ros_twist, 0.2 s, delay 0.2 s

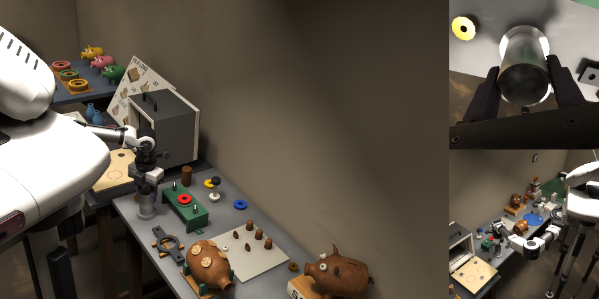R 651 100 80, 0 0 -100, 10 -99 0, 48. Base. Camera -212 -686 1012, 73 42 -53, 54 -83 8

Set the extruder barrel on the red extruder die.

twist: {linear: {x: 0.003, y: -0.004, z: 0.129}, angular: {x: 0.00, y: 0.00, z: 0.00}}
gripper: {position: 0.038}
cmd_vel: {linear: {x: 0.000, y: 0.000}, angular: {z: 0.00}}
